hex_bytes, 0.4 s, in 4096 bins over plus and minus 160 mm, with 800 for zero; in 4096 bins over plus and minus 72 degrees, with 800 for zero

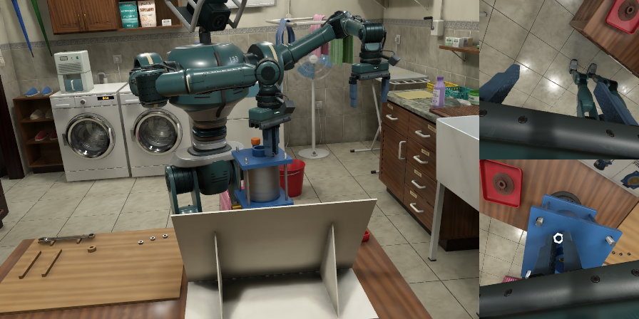R 63 352 1078, 0 100 1, -74 1 -67, 12. L 397 295 1357, 0 100 0, -91 0 -41, 110. Base. Camera 1463, -2 33 95, 100 6 0

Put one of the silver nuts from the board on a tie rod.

7FD80181E800800800FFF800800800800800800000800800800
